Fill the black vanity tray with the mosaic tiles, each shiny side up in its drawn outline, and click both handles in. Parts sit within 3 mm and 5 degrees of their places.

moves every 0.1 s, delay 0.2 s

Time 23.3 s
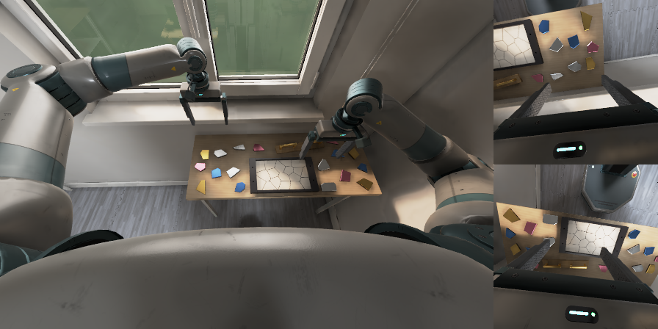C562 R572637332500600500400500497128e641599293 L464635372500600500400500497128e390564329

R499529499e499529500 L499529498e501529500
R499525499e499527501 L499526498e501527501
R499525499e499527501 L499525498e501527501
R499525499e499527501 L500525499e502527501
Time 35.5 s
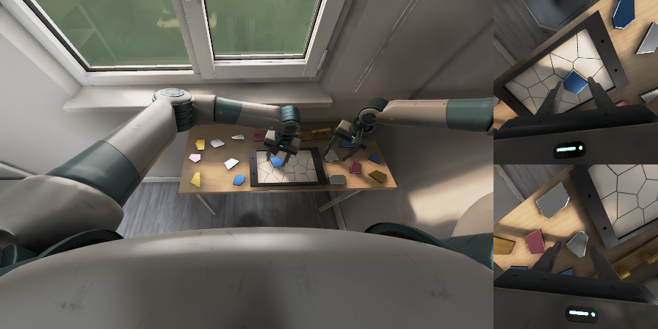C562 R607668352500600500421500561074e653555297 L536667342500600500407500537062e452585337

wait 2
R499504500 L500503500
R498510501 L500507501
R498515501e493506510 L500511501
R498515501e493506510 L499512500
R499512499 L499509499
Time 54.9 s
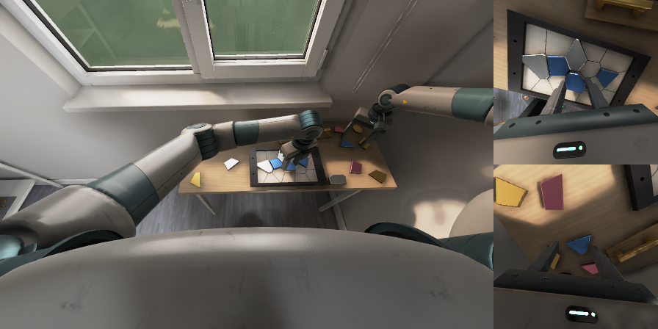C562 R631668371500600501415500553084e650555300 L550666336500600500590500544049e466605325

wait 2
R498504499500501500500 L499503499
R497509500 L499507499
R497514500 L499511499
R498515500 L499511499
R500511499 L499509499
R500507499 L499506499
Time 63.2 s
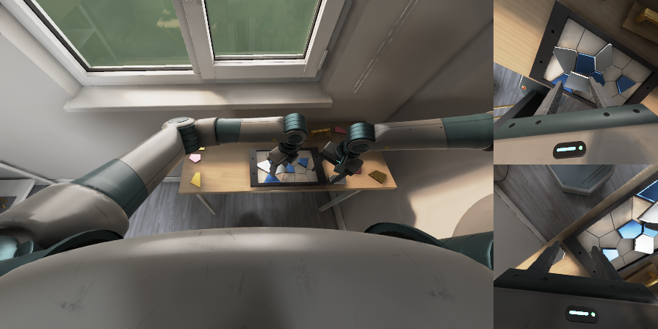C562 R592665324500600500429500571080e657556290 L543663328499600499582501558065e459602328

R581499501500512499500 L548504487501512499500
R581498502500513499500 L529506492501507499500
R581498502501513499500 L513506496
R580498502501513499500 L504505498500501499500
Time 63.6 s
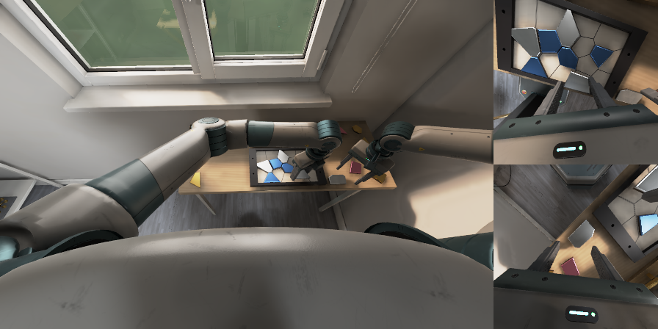C562 R619666325500600500440500580080e664554270 L561664324499600500590501544065e477599325

R575500501500512499500 L500504499
R565501501500510499500
R547503500500507499500
R529504500
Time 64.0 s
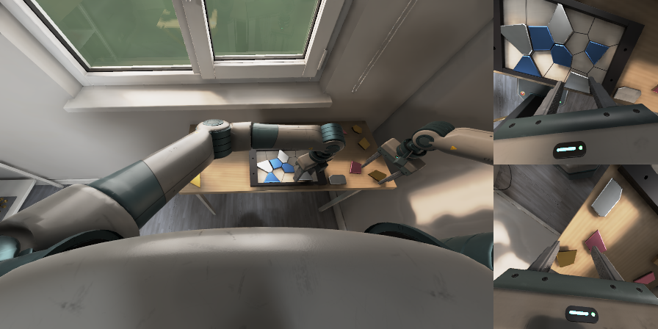C562 R642666326500600500451500587080e667553260 L563666324499600500590501543065e478600324

R514504500501502499500
R505503500
hold
R499500499
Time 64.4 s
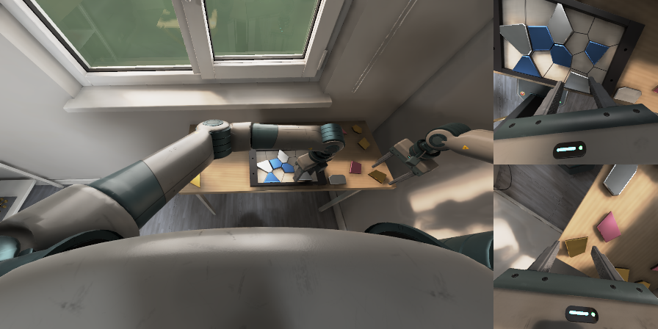C562 R652667327500600500455500589080e667553257 L563666324500600500590501543065e478600324

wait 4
R498499499 L498499499
hold
hold
hold
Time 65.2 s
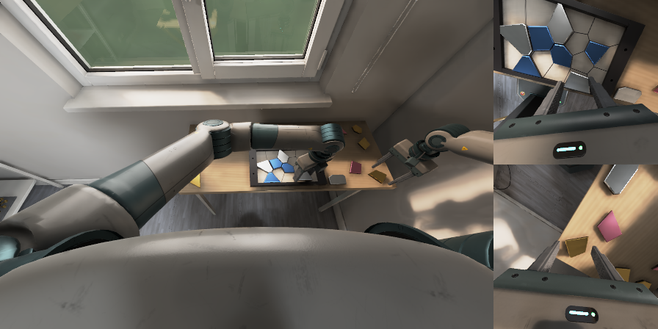C562 R652668327501600500455500589080e667553257 L563666324499600500590501543065e478600324

R499498499
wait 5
R499504499 L499502499
R498509498500501500500 L498505499500501500500
R498514498 L498508499
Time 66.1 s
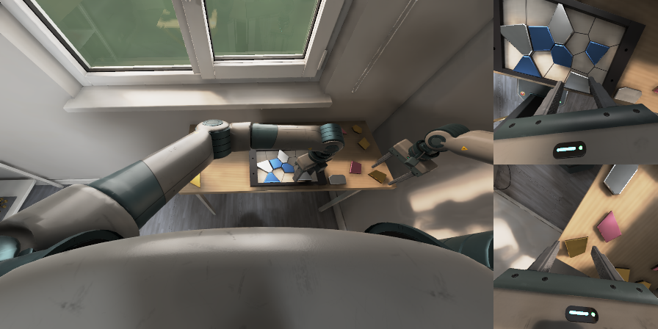C562 R652668327501600500455500589080e667554257 L563666324499600500590501543065e478600324

R499515499 L498508500
R499512499 L499507500
R499508499
R499503499 L500502499
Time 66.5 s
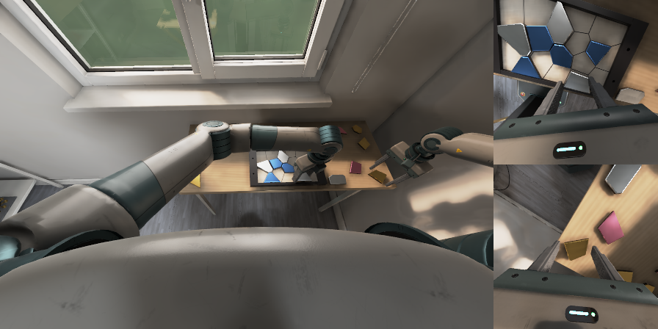C562 R651672327501600500456500590080e667554259 L562669324499600499591501542065e477601324

R499500499500500500460 L500500498501500499510
R499499499500500500460
R499499499500500500460 L499499499
R499499499500500500490 L499499499500500500500
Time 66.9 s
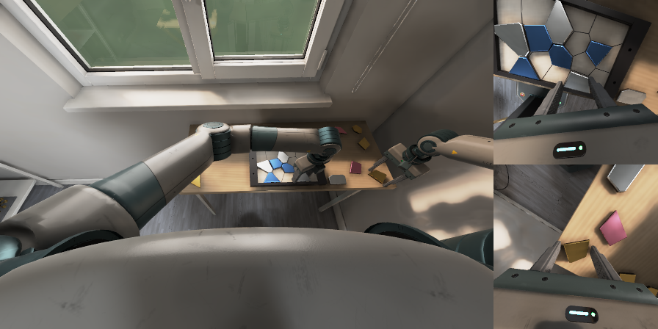C562 R651674326501600500456500590061e667555260 L562670324499600500591501542073e477601323

R499497499500500500490
R499490499500500500490 L499495499
R499480499 L498492500
R495468500500502500500 L495487500500499500500
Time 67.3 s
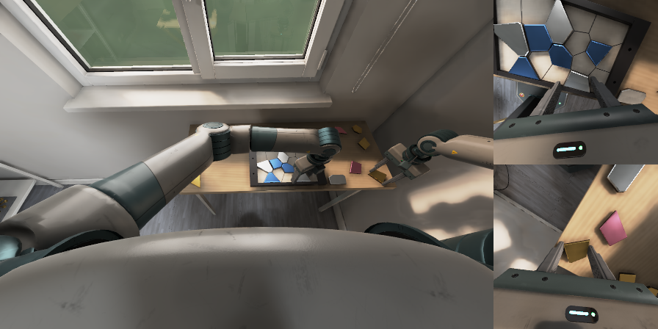C562 R651674326500600500456500590061e667555260 L562670324500600500591500542075e477601323

R489461502500506500500 L488486501500497500489
R473464506500515500500 L472488505500493500500
R456472511500524500500 L454492509500489500500
R439484515500533500500 L437496514500484500500
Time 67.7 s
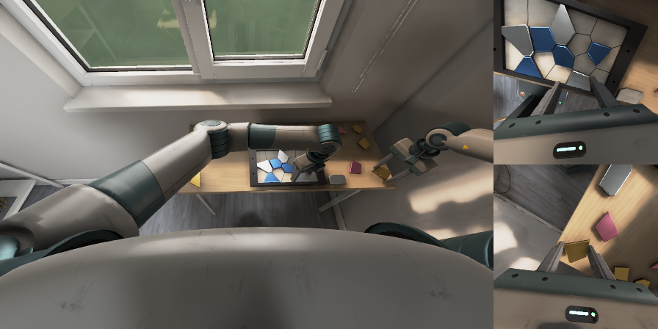C562 R650664327500600500460500591061e667553256 L560666324500600500590500544063e476600325

R428492518500538500500e491500546 L426498516500482500500
R422497519500542500500 L419499517500480500500
R419498519500545500500 L416499517499479500500
R418498519500546501500 L415499517499478501500
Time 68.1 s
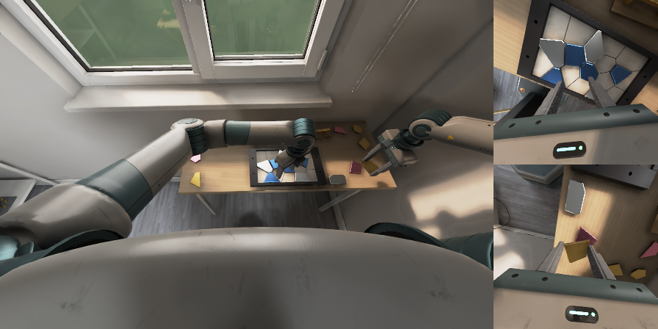C562 R627659333501600500501500600061e665553268 L537665330500600500579499561064e452603329

R417499519500547501500e471506568 L415499516499478501500
R417499520501546501500 L415499516500478501500
R417499520501546500500 L415499517500479501500
R416499520501546500500 L414500518500479501500
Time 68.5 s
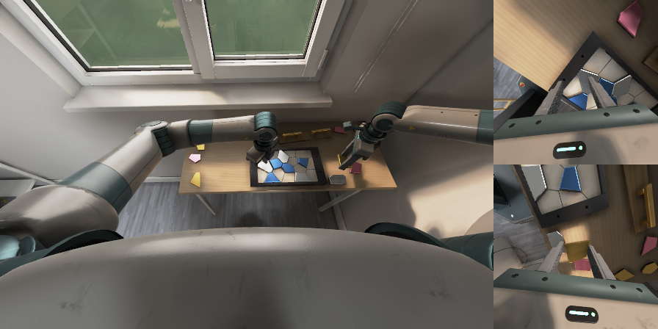C562 R600659340501600499552500586061e657555289 L510665335500600500561500579064e425605326

R416498520500547500500e452513565 L414499518500479500500
R416499520500547501500e447515562 L414500517500478500500
R417498521501547501500e443516558 L414499517500478500500
R417499520501546500500e440517554 L415499517500478501500
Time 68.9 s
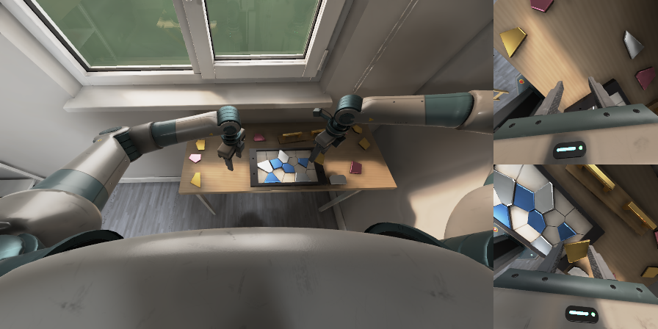C562 R577659346501600499585500553061e647558306 L485665341500600500543500590064e406604321

R418499520501546500500e437516550 L416499517500479501500
R423502518500543500500 L422500515500480501500
R432505516501538501500 L430501514500483500500
R450511511501528501500 L449503510500487500500e470488479
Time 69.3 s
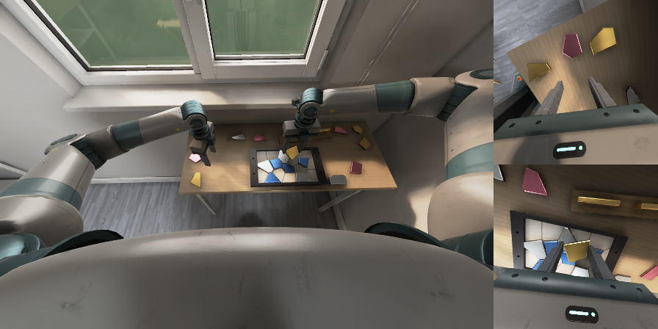C562 R547659354500600499600500497061e622564328 L454665347500600500516500599064e379599307

R469514507501518501500 L467504506500492500500
R486514503 L485504502
R495512501 L495504500
R499508500
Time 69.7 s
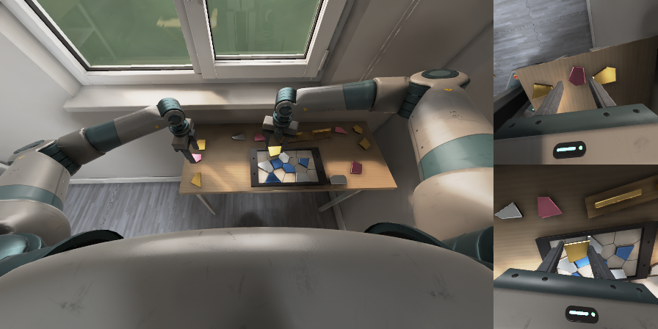C562 R534663357500600499596500473061e613569333 L442666350501600500505500600064e372596302

R500505499
L500500499
hold
hold
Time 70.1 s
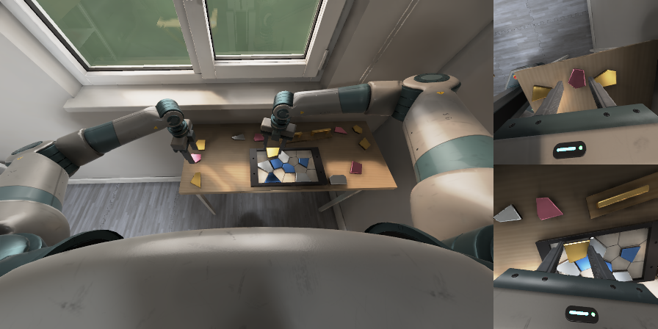C562 R533666357499600499596500471061e610571333 L440667350500600500504500600064e371596301

hold
hold
hold
R502500499 L502499499
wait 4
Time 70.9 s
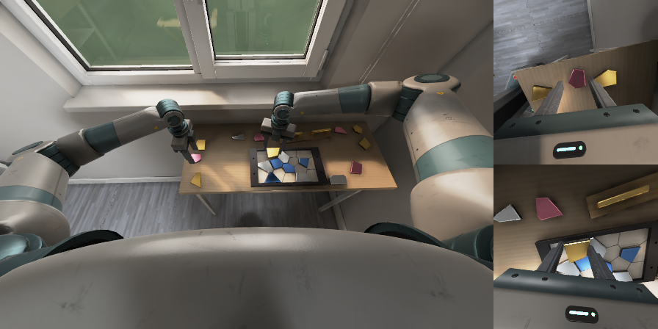C562 R533666357499600499596500471061e611572333 L441667350500600500504500600064e371596301

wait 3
R501502499 L501504500500499500500
R502505498 L501510500500498500500
R502508498 L501515500
R501508499 L500516499
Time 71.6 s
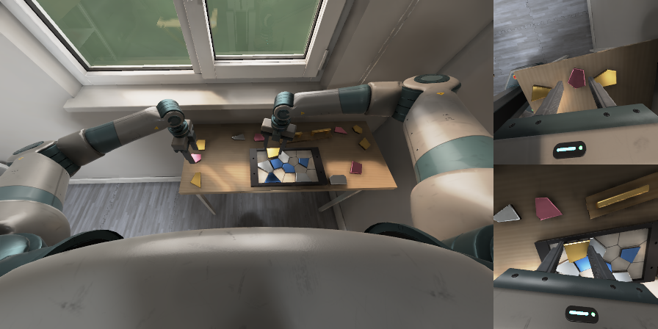C562 R534666357499600499596500471061e611572333 L441668350500600500504500600064e371596301

R500506499 L500513499
R500504499 L500508499
L501504499
R501501498500500500510 L501501499500500500460
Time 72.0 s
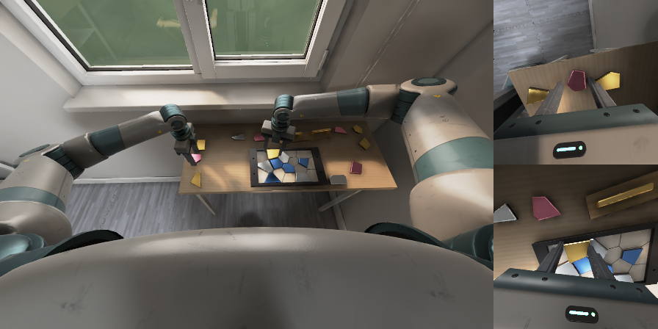C562 R534669357499600499596500471061e611573333 L441673350500600499503501600064e372598300

L501500499500500500460
L500499499500500500460
R500499499 L500499499500500500490
R500498499 L500498499500500500490
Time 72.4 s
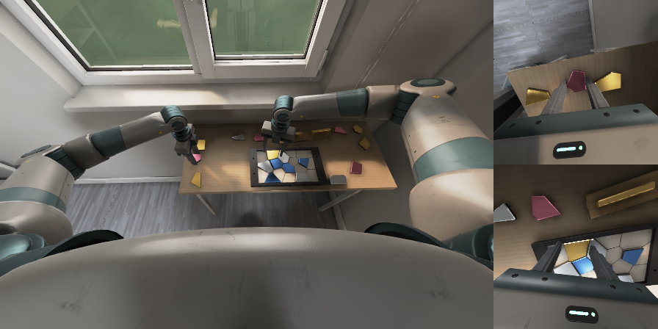C562 R534670357499600499596500471071e611574333 L441674350501600499503501600048e373599300

R500493499 L500491499501500501490
R501487499 L501483499
R504480499500502500500 L504473499500502500500
R511477497500505500512 L510468498500507500500
R528480495500511500500e523486490 L524472497499518500500
R546486491500518500500e539488479 L541481495500530500500
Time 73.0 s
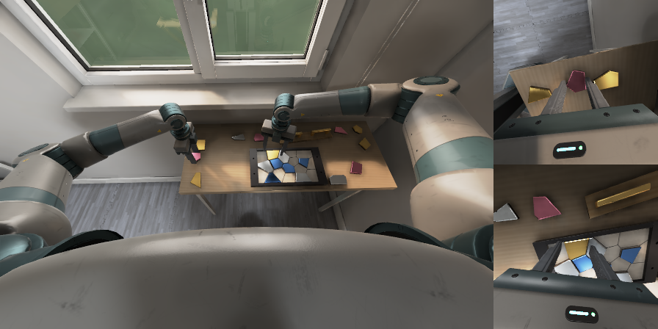C562 R534667357499600499596500471071e612572333 L441670350500600500503500600048e372598301

R565494487500526500500e552491467 L558491493500542500500
R577497484500531500500e560494456 L570496491500549500500
R584499483500534500500e563493448 L575497491500554500500
R586499483500534500500e560491444 L577498490500555500500
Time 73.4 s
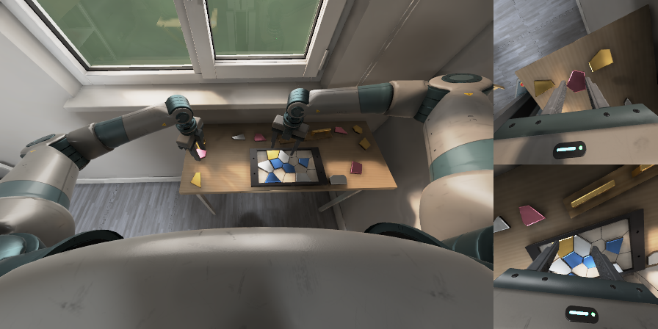C562 R547661355499600500589500454083e623568327 L452663349500600500531500595048e378596308

R586499483500534500500 L576498490500556500500
R585499482499535499500 L576499490500556499500e564493536
R585499482499535499500 L576499490500556499500
R585499482500535499500 L576499491500556499500
